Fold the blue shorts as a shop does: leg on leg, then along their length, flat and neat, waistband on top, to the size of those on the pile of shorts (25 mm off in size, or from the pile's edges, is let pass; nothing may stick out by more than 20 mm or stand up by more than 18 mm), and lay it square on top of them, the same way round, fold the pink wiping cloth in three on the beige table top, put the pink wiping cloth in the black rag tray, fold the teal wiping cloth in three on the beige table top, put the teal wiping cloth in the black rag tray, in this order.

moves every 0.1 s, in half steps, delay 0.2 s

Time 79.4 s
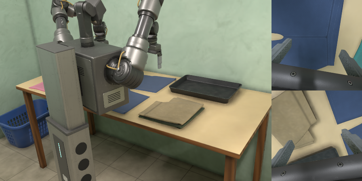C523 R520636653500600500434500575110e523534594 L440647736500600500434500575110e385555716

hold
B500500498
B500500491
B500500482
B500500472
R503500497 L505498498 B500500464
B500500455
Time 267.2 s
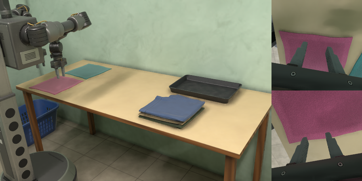C523 R361680743500600500556500583040e413582734 L314672782500600500566500575043e287576827

R507532483 L497552471498492499500
R505532487 L496548477500492500500
R503530488 L499544482500494500500
R504528491 L500540485500494500500
R503526493 L499538487500496500497
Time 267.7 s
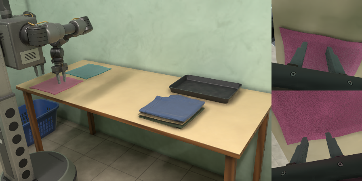C523 R363689739500600500556500583040e415590733 L313686774500600500559500581043e294590825

R502524494 L498534488500496500500
R500520494 L499528491500498500497
R500516496 L500522494500498500500
R501512498 L500518496
R501508498
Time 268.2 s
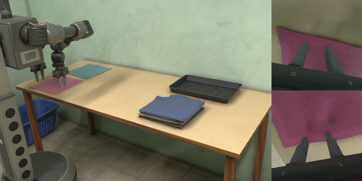C523 R363694738500600500556500583040e415595732 L313694771500600500557500582040e295598823

L500504500
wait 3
R500500500
R500502500 L498502499
R500504500 L500504500
R500506500 L500506500
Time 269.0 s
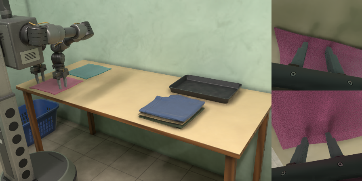C523 R363696737500600500556500583040e415596732 L313696771500600500557500582040e295600823

R500506500 L500506500
R500506500
R500504500 L500504500
R500504500 L500506500
R500504500 L500506500
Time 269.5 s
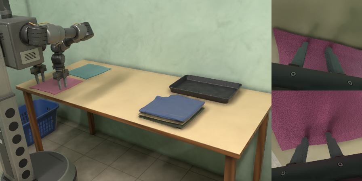C523 R363697738500600500556500583040e415597732 L313697771500600500557500582040e295601823

R500504500 L500504500
R500504500 L500504500
R500506500 L500504500
R500506500 L500506500
L500506500
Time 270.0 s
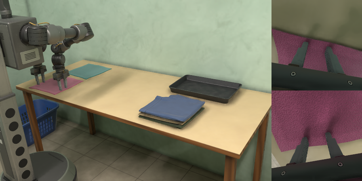C523 R363698738500600500556500583040e415598732 L313698771500600500557500582040e294602823

hold
hold
R500504500500500500490 L500504500500498500490
hold
L500504500500500500500
hold
